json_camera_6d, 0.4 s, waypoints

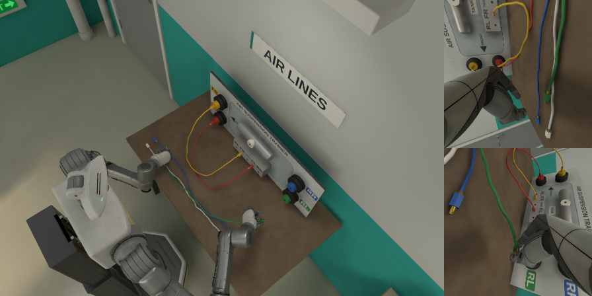R 178 346 1667, 65 26 72, -25 -82 52, 2, tips 16 37 135, 17 62 137, 7 49 67, -11 47 60. L -323 23 1861, -33 -37 87, -93 29 -23, 13, tips 15 -30 134, 16 -72 136, 7 -47 80, -11 -43 72. Base. Camera 2493, 1 -50 -87
{"right": {"position": [0.178, 0.346, 1.667], "rotation": [-0.719, 0.515, 0.467, -0.250, -0.818, 0.518], "gripper": 0.002, "thumb": [0.016, 0.037, 0.135], "index": [0.017, 0.062, 0.137], "middle": [0.007, 0.049, 0.067], "ring": [-0.011, 0.047, 0.060]}, "left": {"position": [-0.323, 0.023, 1.861], "rotation": [0.170, 0.884, 0.436, -0.929, 0.291, -0.229], "gripper": 0.013, "thumb": [0.015, -0.030, 0.134], "index": [0.016, -0.072, 0.136], "middle": [0.007, -0.047, 0.080], "ring": [-0.011, -0.043, 0.072]}, "base": [0.000, 0.000, 0.000]}

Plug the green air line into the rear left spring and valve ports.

{"right": {"position": [0.178, 0.346, 1.667], "rotation": [-0.720, 0.515, 0.466, -0.250, -0.818, 0.518], "gripper": 0.000, "thumb": [0.023, 0.061, 0.126], "index": [0.022, 0.038, 0.128], "middle": [0.007, 0.049, 0.068], "ring": [-0.011, 0.047, 0.059]}, "left": {"position": [-0.373, 0.020, 1.919], "rotation": [0.294, 0.808, 0.511, -0.818, 0.489, -0.302], "gripper": 0.013, "thumb": [0.015, -0.030, 0.135], "index": [0.016, -0.073, 0.136], "middle": [0.007, -0.047, 0.080], "ring": [-0.011, -0.043, 0.072]}, "base": [0.000, 0.000, 0.000]}
